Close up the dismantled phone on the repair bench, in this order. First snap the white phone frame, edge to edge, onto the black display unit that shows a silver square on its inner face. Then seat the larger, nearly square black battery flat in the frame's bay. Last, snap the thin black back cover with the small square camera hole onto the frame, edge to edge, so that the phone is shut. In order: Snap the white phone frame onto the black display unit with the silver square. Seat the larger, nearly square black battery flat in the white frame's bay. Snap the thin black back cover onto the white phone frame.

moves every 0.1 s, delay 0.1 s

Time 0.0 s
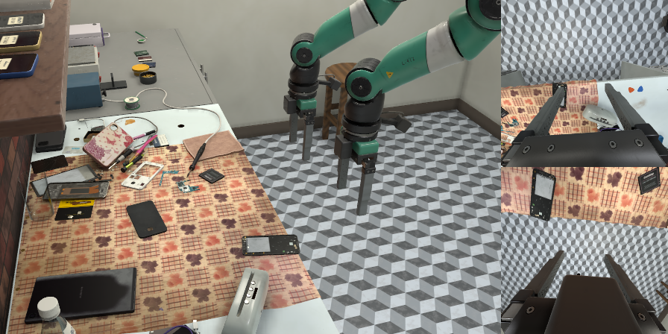C532 R529658520500600500474500597080e572554512 L548647453500600500526500403080e586543433

hold
B501499497
B502497489
B505493477
B507489464
B509485453
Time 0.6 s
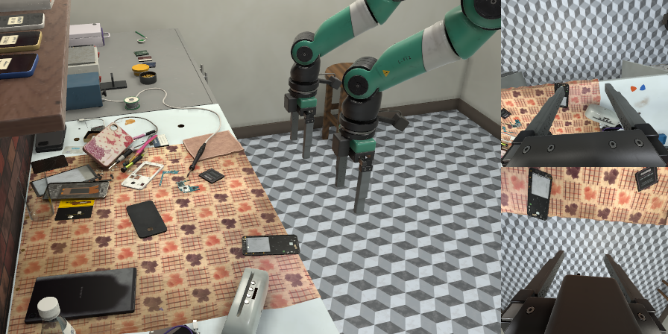C532 R530658523500600500477500597080e572554515 L547647456500600500523500403080e584543435

B511482443
B513479435
B514477428
B514475422
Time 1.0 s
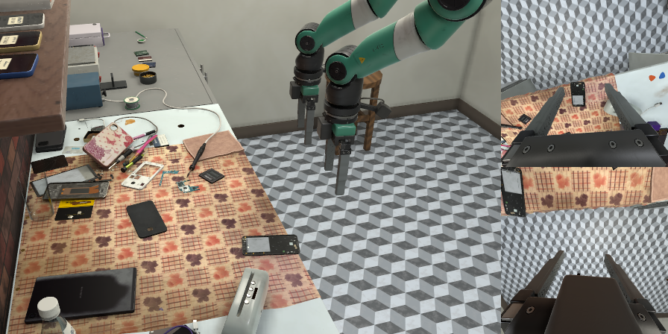C532 R535658541500600500492500600080e575554527 L541647473500600500508500400080e575543446

B515474419
B516474417
B516474417
B515475419
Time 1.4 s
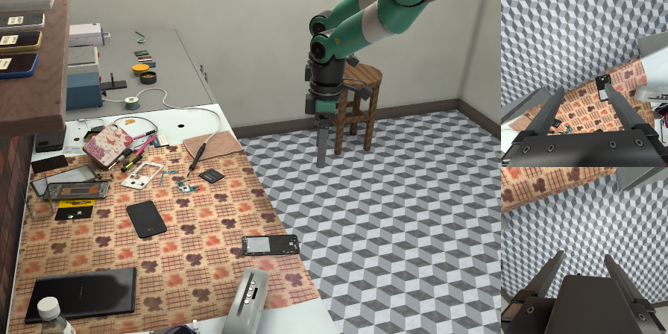C532 R547658567500600500515500599080e584554543 L538647498500600500485500401080e565543465

B514476423
B513478429
B512480437
B510483445
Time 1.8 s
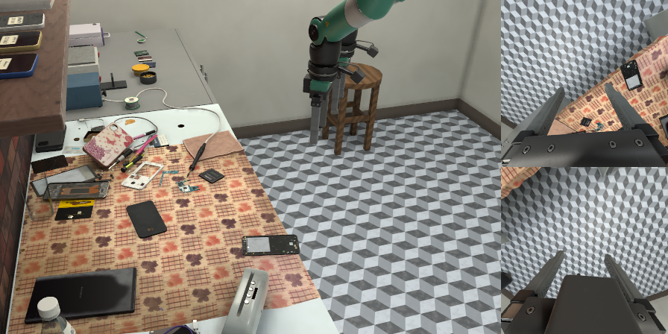C532 R565658588500600500536500593080e595554556 L540647523500600500464500407080e559543484

B509486455
B507489466
B505493478
B502497490
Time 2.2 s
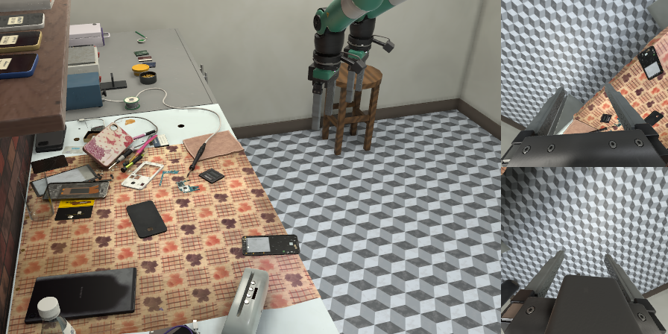C532 R578658599500600500549500587080e603554564 L545647538500600500451500413080e558543497

B502499493
B505499486
B510498473
B515497460
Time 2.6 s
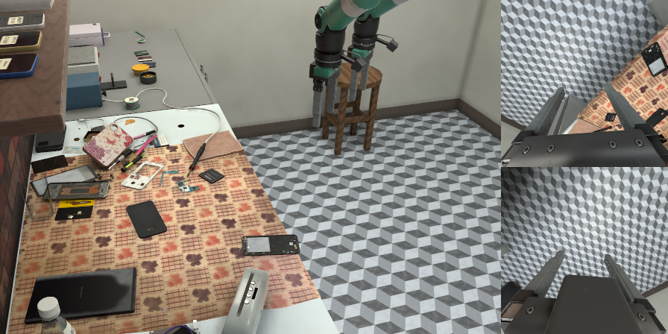C532 R581658600500600500552500586080e605554565 L546647541500600500449500414080e558543500

B520495449
B523494440
B526493432
B528492426
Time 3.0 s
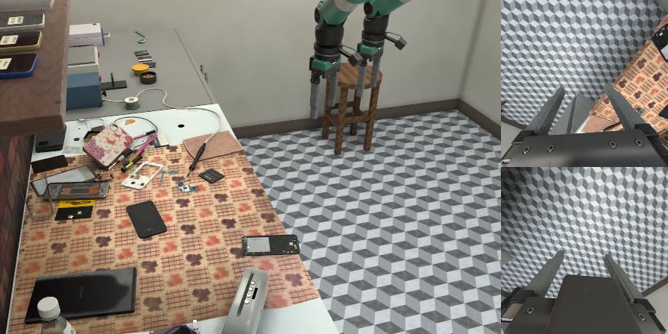C532 R590658607500600500563500578080e609554568 L547647553500600500437500422080e553543510

B530492421
B531491418
B531491417
B530491419
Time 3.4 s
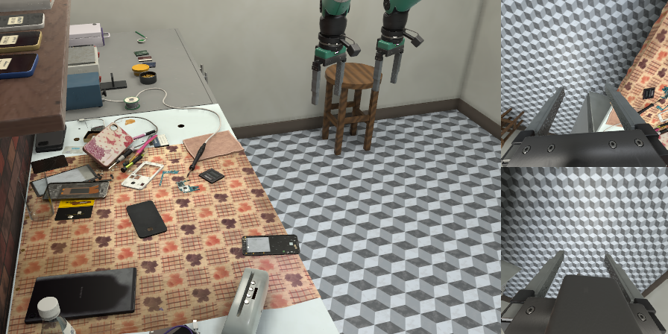C532 R606658615500600500578500562080e617554573 L553647572500600500422500438080e549543529

B529492422
B527493427
B525493433
B522494441
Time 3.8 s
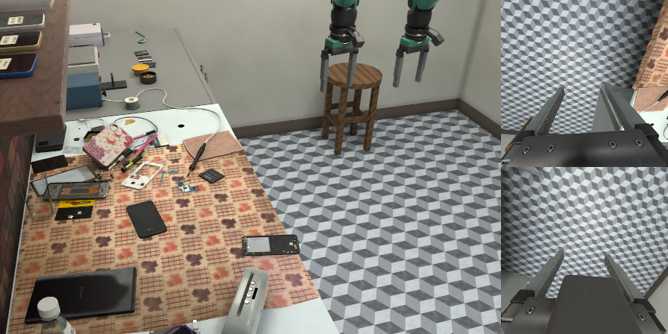C532 R625658620500600500590500543080e625554577 L563647590500600500410500457080e550543548

B518495451
B514497463
B510498474
B505499486
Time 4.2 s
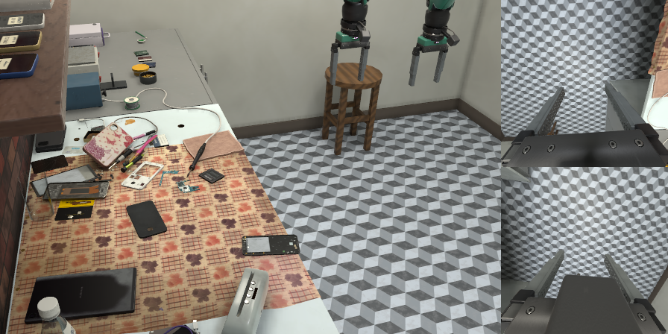C532 R637658620500600500596500529080e631554578 L571647599500600500404500470080e553543560

hold
hold
hold
hold
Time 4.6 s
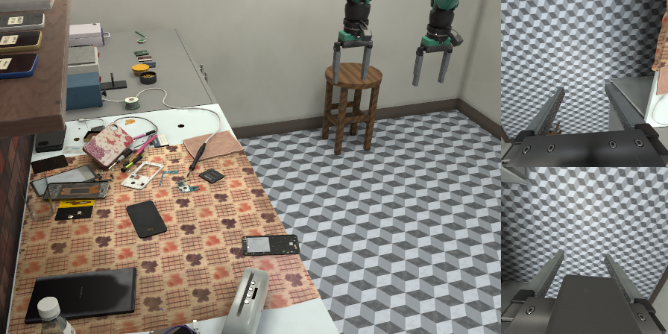C532 R639658620500600500596500527080e632554577 L573647601500600500404500473080e553543562

L499501501501501500496
L495503507506504501500
L489504514513507502500
L480501521521512504500
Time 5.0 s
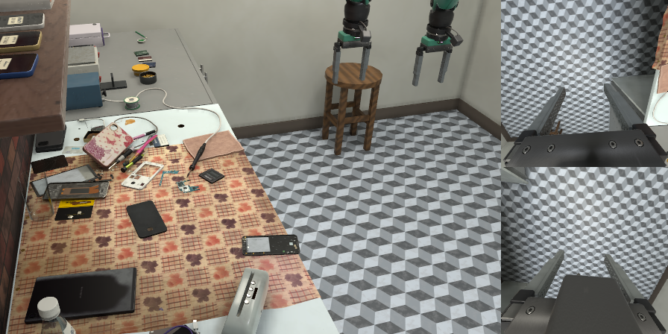C532 R639658620500600500596500527080e632554578 L572648602500600503403500475076e553544562

L470493524528515506500
L459479524534518509500
L450465521538520511500
L442456519539522515500
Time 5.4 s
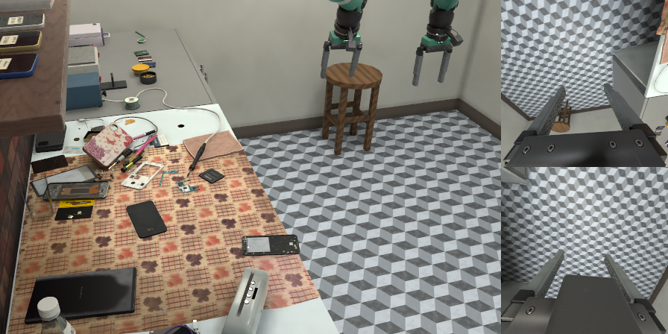C532 R639658620500600500596500527080e632554578 L563645609497595532400500491076e544555546

L436452518538524519500
L433455517535526525500
L432459515533526529500
L431464510530525533500
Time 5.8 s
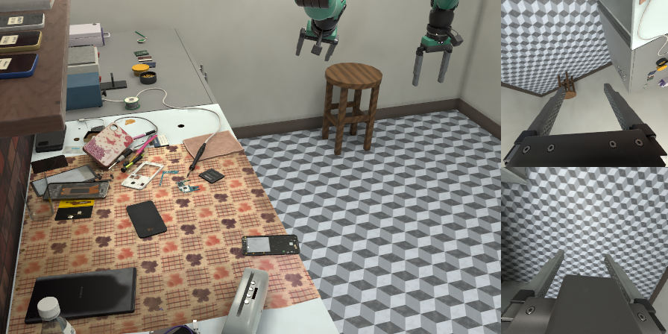C532 R639658620500600500596500527080e632554578 L544632615494574567403480513076e532561523

L432468505528522535500
L441474500523516532500
L456481497517512526500
L466485496512507521500
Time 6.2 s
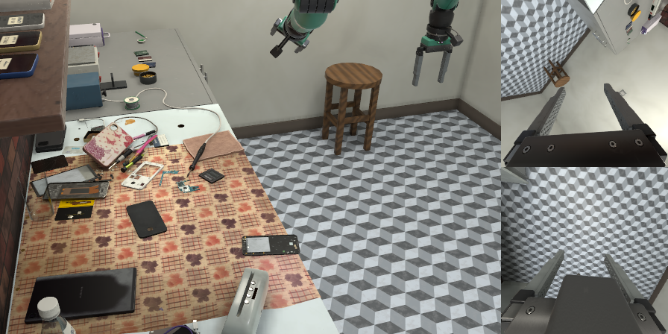C532 R639658620500600500596500527080e632554578 L524622618491548587421444523076e531561512

L470487497510504518500
L471488497509503518500
L465485496510503524500
L457482494511503533500
